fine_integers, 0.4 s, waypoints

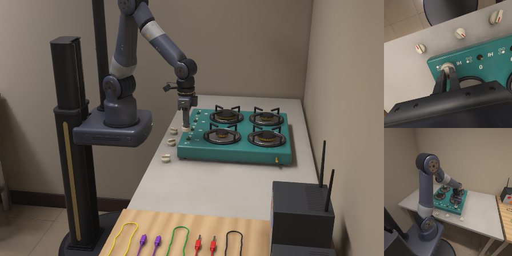R 373 -146 973, 0 0 -100, 0 100 0, 10. Base. Camera 634 -1807 1650, -13 91 -38, 99 14 0
37280,-14617,97284,-70,-31401,-36,995,0,0,0

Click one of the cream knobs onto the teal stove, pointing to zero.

38115,-14473,95383,-63,-31398,-35,0,1,8,-1
